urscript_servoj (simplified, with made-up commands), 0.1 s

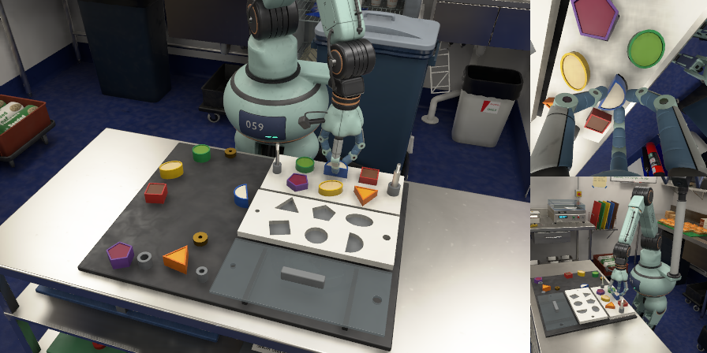R joints -37 24 116 -7 35 -137, 347 264 65, 2 -1 -100, -100 0 -2, 27, tips 0 -26 147, 16 10 145, -16 10 145. Torso joints 314. Base. Camera 1255 361 711, -76 -23 -61, -29 96 0
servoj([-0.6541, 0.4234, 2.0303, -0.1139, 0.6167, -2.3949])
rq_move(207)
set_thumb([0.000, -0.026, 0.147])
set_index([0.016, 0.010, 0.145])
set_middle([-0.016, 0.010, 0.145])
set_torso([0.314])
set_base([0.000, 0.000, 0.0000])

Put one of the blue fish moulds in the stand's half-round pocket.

servoj([-0.6587, 0.4183, 2.0398, -0.1253, 0.6046, -2.3797])
rq_move(235)
set_thumb([0.000, -0.011, 0.141])
set_index([0.013, 0.000, 0.142])
set_middle([-0.014, 0.001, 0.142])
